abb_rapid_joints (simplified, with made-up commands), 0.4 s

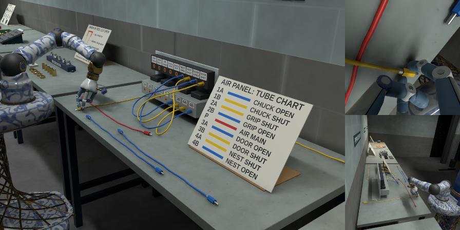R joints -38 75 -83 121 58 80 105, 329 -132 13, -38 0 -93, -92 3 38, 29, tips 0 29 102, 17 10 146, -17 9 146. Torso joints 523. Base. Camera -287 -1720 609, 56 75 -36, 81 -59 2
MoveAbsJ [-38.4,74.6,-82.8,121.3,58.0,80.4,105.5], v10, fine, tool0;
g_MoveTo 28.8;
Set_thumb [0.0,28.8,102.2];
Set_index [16.7,9.6,146.2];
Set_middle [-16.8,9.2,146.2];
Set_torso [523.1];
Set_base [0.0,0.0,0.0];

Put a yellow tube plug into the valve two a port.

MoveAbsJ [-38.6,74.5,-82.9,121.6,58.3,80.1,105.4], v10, fine, tool0;
g_MoveTo 20.4;
Set_index [7.7,4.6,146.2];
Set_middle [-7.8,4.2,146.2];
